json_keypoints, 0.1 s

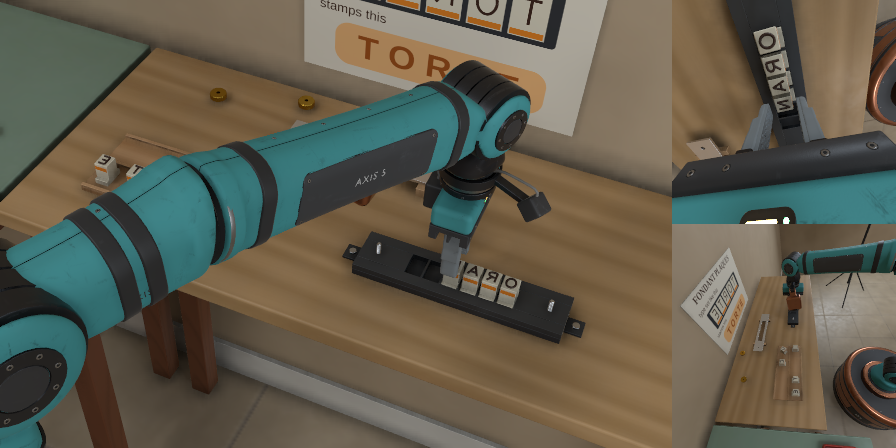R 669 -351 59, 0 0 -100, -100 10 0, 32. Camera -122 -441 897, 67 21 -71, 32 -95 2
{"arm": {"points": [669.2, -351.3, 178.8, 694.8, -353.6, 58.7, 642.9, -348.6, 58.8]}}

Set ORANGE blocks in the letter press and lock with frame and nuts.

{"arm": {"points": [673.9, -330.4, 202.7, 700.8, -333.8, 82.6, 646.1, -326.5, 82.9]}}
